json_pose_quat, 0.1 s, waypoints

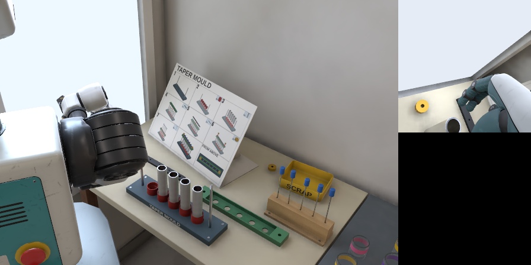R 661 -235 919, 0 1 -100, 94 -35 0, 46, tips 15 16 124, 24 77 126, 7 78 126, -10 40 66, -21 39 60. Base. Camera -556 -111 1729, 77 -30 -56, -36 -93 1
{"arm": {"position": [0.661, -0.235, 0.919], "rotation": [0.002, -0.821, -0.571, -0.002], "gripper": 0.046, "thumb": [0.015, 0.016, 0.124], "index": [0.024, 0.077, 0.126], "middle": [0.007, 0.078, 0.126], "ring": [-0.010, 0.040, 0.066], "little": [-0.021, 0.039, 0.060]}, "base": [0.000, 0.000, 0.000]}

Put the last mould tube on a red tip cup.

{"arm": {"thumb": [0.015, 0.016, 0.125]}}
